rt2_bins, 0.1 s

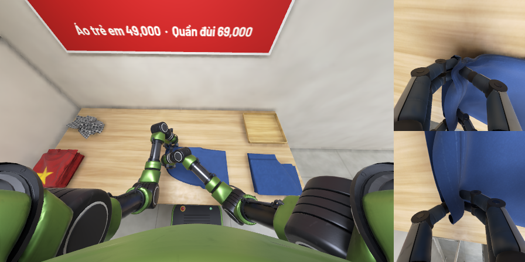R 376 192 859, 1 21 -98, -2 -98 -21, 0, tips 0 -8 141, 12 8 144, -12 8 144. L 516 191 857, 0 20 -98, -2 -98 -20, 1, tips 0 7 141, 12 -11 145, -12 -11 145. Base. Head 0 57. Camera 103 2 1719, 54 0 -84, 0 -100 0

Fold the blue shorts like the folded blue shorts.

0 128 120 136 134 128 129 255 128 128 128 128 128 128 128 128 128 128 119 136 134 128 129 255 128 128 128 128 128 128 128 128 128 128 128 128 128 128
